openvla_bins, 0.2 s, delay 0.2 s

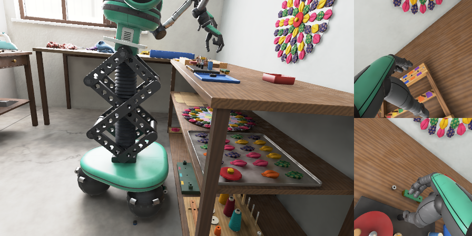R 211 -397 1228, -8 94 33, 100 9 -3, 38, tips 15 20 124, 23 73 125, 7 73 125, -10 41 66, -21 39 59. L 209 -613 1469, -9 95 31, -99 -5 -12, 96, tips 15 12 123, 21 -106 124, 4 -106 125, -13 -107 122, -28 -104 102. Base. Camera 916, 9 -95 -31

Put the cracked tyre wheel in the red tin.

108 138 122 127 143 134 101 128 128 128 128 128 128 128 128 128 128 128 128 128 128 128 128 128 128 128 128 128 255 128 128 128 128 128 128 128 128 128 128 128 128 128 128 128 128 128 128
